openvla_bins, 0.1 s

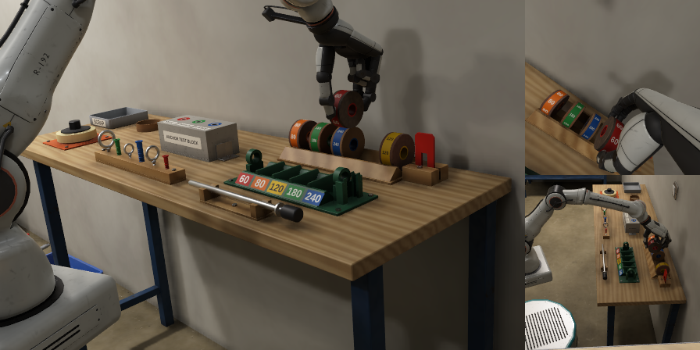R 179 -149 1319, 8 95 30, 75 -26 61, 72, tips 22 20 177, 34 113 178, 9 114 178, -14 59 81, -31 59 74. Base. Camera 417, -9 -95 -30

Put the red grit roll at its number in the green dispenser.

110 129 128 128 128 128 108 128 128 128 128 128 128 128 128 128 128 128 128 128 128 128 128 128 128
